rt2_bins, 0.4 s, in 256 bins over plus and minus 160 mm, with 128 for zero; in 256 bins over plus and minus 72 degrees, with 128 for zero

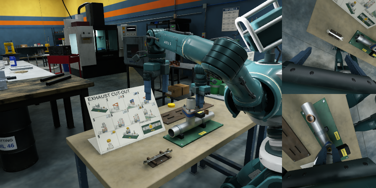R 344 -60 154, 0 1 -100, -89 45 0, 17. L 352 371 335, 0 0 -100, 0 -100 0, 110. Base. Camera -59 1002 554, 59 -76 -28, -80 -60 -4

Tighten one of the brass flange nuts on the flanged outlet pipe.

0 129 127 128 127 128 166 231 128 128 128 128 128 128 0 128 128 128
